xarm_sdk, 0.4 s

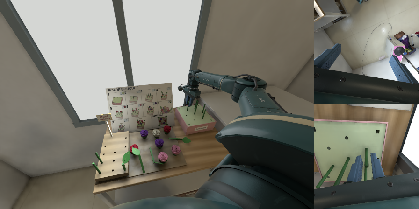R 474 -589 135, 0 0 -100, 99 -13 0, 20. L 268 337 359, 0 -1 -100, -48 88 -1, 110. Base. Head -36 37. Camera 100 -51 594, 65 -46 -60, -58 -81 0
right.set_servo_cartesian([474.1, -589.2, 134.9, 179.8, -0.2, 82.6])
right.set_gripper_position(153)
left.set_servo_cartesian([268.3, 337.1, 359.2, -179.7, -0.3, -151.6])
left.set_gripper_position(850)
base.move(0.0, 0.0, 0.0)
head.move(-35.6, 37.1)

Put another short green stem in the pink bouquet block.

right.set_servo_cartesian([474.1, -589.2, 142.5, 179.9, -0.2, 82.6])
base.move(-0.2, -0.1, 0.0)
